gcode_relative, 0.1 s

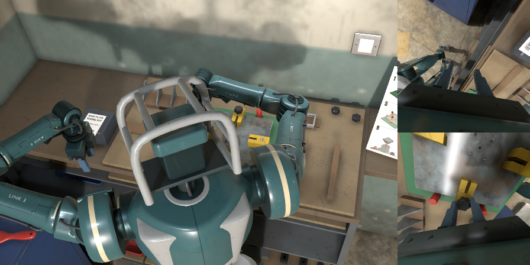R 507 -112 105, 0 10 -99, -100 0 0, 29. L 366 265 221, 0 0 -100, 96 -27 0, 48. Base. Camera -535 24 1280, 65 -8 -76, -22 -97 -9

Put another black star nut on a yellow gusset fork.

T1 G91 G1 X0.1 Y0.0 Z0.0 A-0.2 B-0.2 C5.4 S0.0
